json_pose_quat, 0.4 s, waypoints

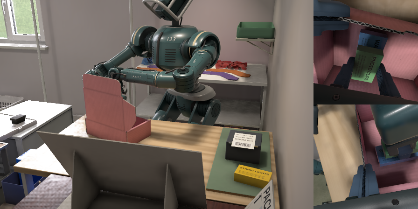R 450 17 67, -13 73 -67, 98 18 0, 2. L 516 79 58, 26 4 -97, -17 99 0, 41. Base. Camera 1232 1168 594, -63 -70 -34, -74 68 -2
{"right": {"position": [0.450, 0.017, 0.067], "rotation": [0.310, -0.585, -0.703, -0.260], "gripper": 0.002}, "left": {"position": [0.516, 0.079, 0.058], "rotation": [0.130, -0.085, 0.988, 0.010], "gripper": 0.041}, "base": [0.000, 0.000, 0.000]}

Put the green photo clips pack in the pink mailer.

{"right": {"rotation": [0.311, -0.584, -0.703, -0.262], "gripper": 0.000}, "left": {"position": [0.516, 0.079, 0.041], "rotation": [0.131, -0.084, 0.988, 0.008], "gripper": 0.039}}
